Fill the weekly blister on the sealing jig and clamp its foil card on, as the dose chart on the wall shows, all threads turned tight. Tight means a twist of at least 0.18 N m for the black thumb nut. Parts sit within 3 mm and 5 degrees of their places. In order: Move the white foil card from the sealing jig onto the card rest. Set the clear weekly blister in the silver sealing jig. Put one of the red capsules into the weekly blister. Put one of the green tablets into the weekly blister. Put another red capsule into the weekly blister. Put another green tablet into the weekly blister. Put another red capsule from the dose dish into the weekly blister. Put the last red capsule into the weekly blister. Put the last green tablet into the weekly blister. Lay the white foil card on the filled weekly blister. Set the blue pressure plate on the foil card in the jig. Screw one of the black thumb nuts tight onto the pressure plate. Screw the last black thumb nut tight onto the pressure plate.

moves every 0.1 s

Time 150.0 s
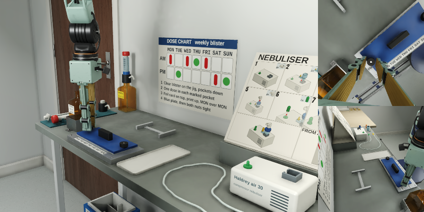C514 R433587527499600500496500400035e427398473

R500500500501457500500
R500500500500457499500
R500500500500458499500
R500500500500458500500
R500500500500458500500
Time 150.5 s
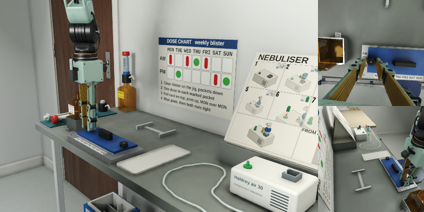C514 R433587527499600501567501426035e427398473

R500500500500458500500
R499500500500458500500
R500500500500458500500
R500500500501458500500
R500500500501458499500
